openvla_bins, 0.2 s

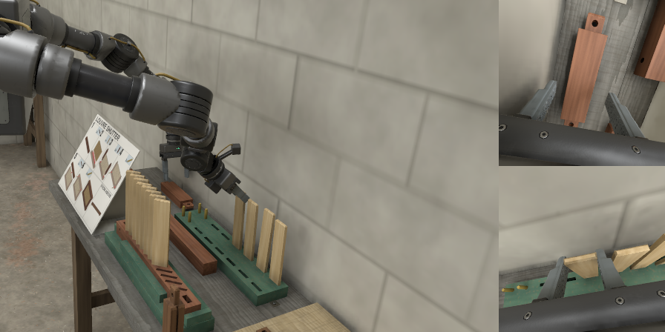R -27 82 1422, 54 56 63, 54 34 -77, 41. L -267 36 1816, -1 98 21, -84 11 -54, 72. Base. Camera 790, 10 -93 -35

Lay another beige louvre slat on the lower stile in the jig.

125 112 112 129 120 125 69 128 128 128 128 128 128 167 128 128 128
